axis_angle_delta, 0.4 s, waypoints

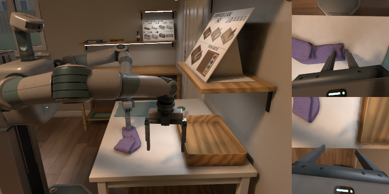R 692 -275 112, 0 0 -100, 99 -13 0, 128. L 507 98 17, 2 -9 -100, -19 98 -9, 40. Base. Camera 622 -1011 594, 0 94 -33, 100 -1 -3

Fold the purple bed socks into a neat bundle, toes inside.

right position: 0.0 0.0 0.0
left position: 0.0 -0.1 -0.5; rotation: -0.30 -0.95 -0.07 0.1; gripper: 3.2
base: 0.0 -0.1 0.0
